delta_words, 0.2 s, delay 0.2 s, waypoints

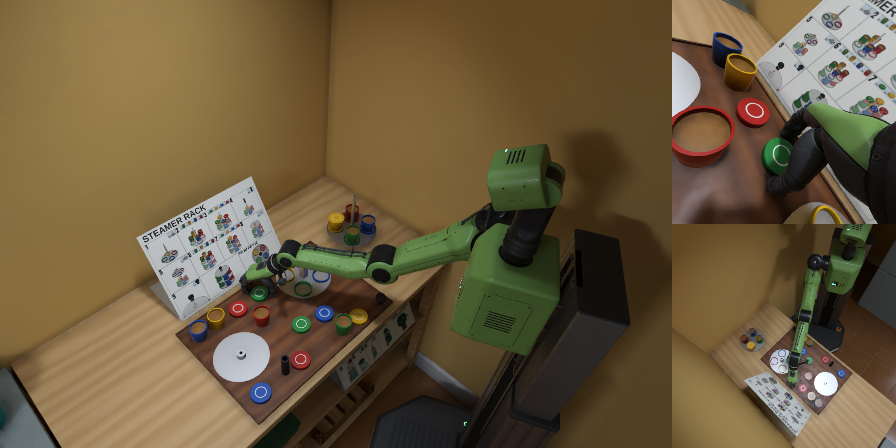R -196 1238 974, 0 100 0, -98 0 21, 69, tips 15 5 124, 24 88 125, 6 89 125, -10 40 66. Base. Camera 1259, 3 69 73, 100 -4 0

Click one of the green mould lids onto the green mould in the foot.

R near 1 tipaway 0 close 30t500518500i500483500m500483500r500500499 B500500500
